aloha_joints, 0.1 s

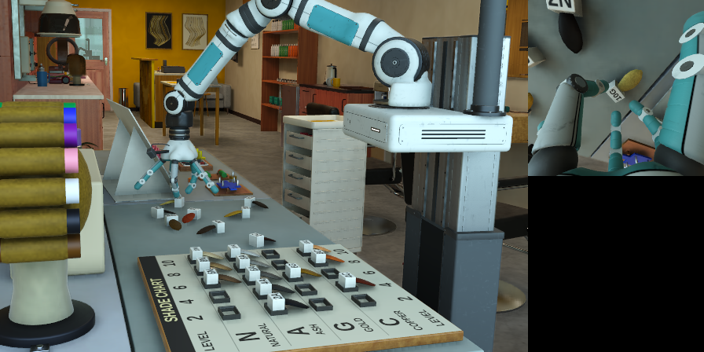R joints 36 58 80 0 42 73, 561 -365 47, 0 0 -100, -32 -95 0, 46, tips 0 -31 146, 112 -36 130, 18 25 146, -18 25 146, -112 -37 129. Torso joints 835. Base. Camera 684 1479 433, -19 -96 -18, -98 19 2
[0.631, 1.021, 1.394, 0.004, 0.726, 1.265, 0.29, 0.000, -0.031, 0.146, 0.112, -0.036, 0.130, 0.018, 0.025, 0.146, -0.018, 0.025, 0.146, -0.112, -0.037, 0.129, 0.835, 0.000, 0.000, 0.000]

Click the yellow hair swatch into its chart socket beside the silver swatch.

[0.630, 1.048, 1.379, 0.004, 0.715, 1.274, 0.23, 0.000, -0.024, 0.146, 0.112, -0.036, 0.130, 0.014, 0.019, 0.146, -0.015, 0.020, 0.146, -0.112, -0.037, 0.130, 0.835, 0.000, 0.000, 0.000]
